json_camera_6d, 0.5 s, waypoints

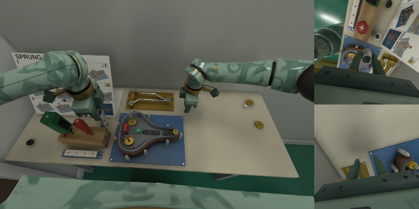R 138 8 637, 0 56 83, -10 82 -56, 41. L -212 31 493, 1 56 83, -8 -83 55, 31. Base. Camera 615, 0 -56 -83
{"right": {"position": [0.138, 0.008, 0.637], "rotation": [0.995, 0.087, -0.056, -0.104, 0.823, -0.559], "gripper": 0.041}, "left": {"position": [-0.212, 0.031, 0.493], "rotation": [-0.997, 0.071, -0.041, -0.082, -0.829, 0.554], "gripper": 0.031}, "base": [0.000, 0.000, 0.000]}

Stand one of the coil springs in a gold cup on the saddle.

{"right": {"position": [0.138, 0.008, 0.637], "rotation": [0.995, 0.087, -0.056, -0.104, 0.823, -0.559], "gripper": 0.041}, "left": {"position": [-0.130, 0.077, 0.469], "rotation": [-0.963, -0.216, 0.158, 0.268, -0.798, 0.539], "gripper": 0.023}, "base": [0.000, 0.000, 0.000]}
